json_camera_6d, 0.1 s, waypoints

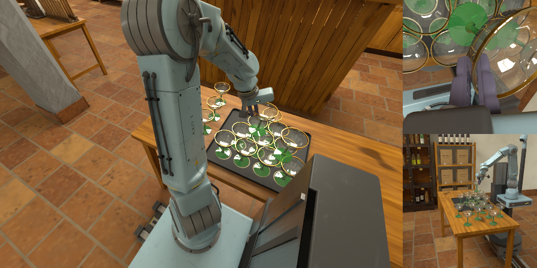R 198 -80 657, 38 64 66, 91 -15 -38, 7. Base. Camera 706, 0 -64 -76
{"arm": {"position": [0.198, -0.080, 0.657], "rotation": [0.146, -0.752, 0.643, 0.913, -0.148, -0.380], "gripper": 0.007}, "base": [0.000, 0.000, 0.000]}

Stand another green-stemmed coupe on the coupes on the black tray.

{"arm": {"position": [0.228, -0.080, 0.657], "rotation": [0.147, -0.758, 0.635, 0.908, -0.152, -0.391], "gripper": 0.000}, "base": [0.000, 0.000, 0.000]}
